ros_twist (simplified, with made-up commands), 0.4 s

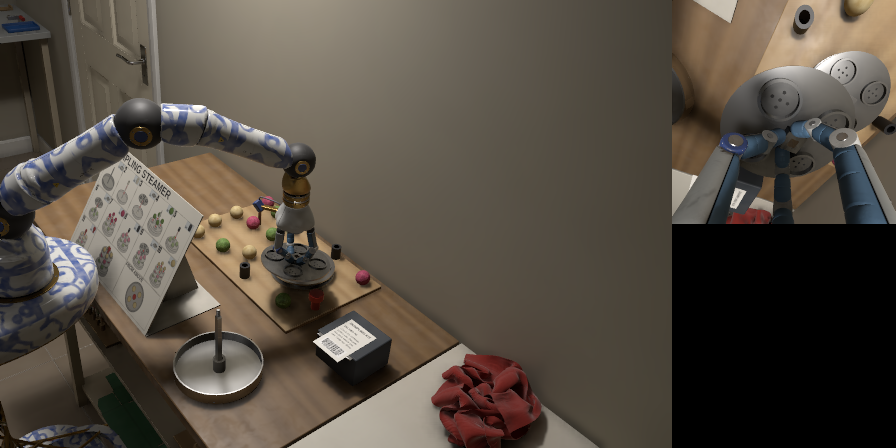R 582 -272 990, 1 -1 -100, 100 0 0, 13, tips 0 -6 143, 18 7 145, -17 7 145. Base. Camera -181 -1222 1861, 58 62 -53, 77 -64 9

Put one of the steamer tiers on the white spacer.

twist: {linear: {x: -0.163, y: -0.133, z: 0.077}, angular: {x: 0.01, y: 0.00, z: -0.02}}
gripper: {position: 0.000}
thumb: {thumb_x: 0.000, thumb_y: 0.000, thumb_z: 0.000}
index: {index_x: -0.002, index_y: 0.003, index_z: -0.002}
middle: {middle_x: 0.003, middle_y: 0.003, middle_z: -0.002}
cmd_vel: {linear: {x: 0.000, y: 0.000}, angular: {z: 0.000}}
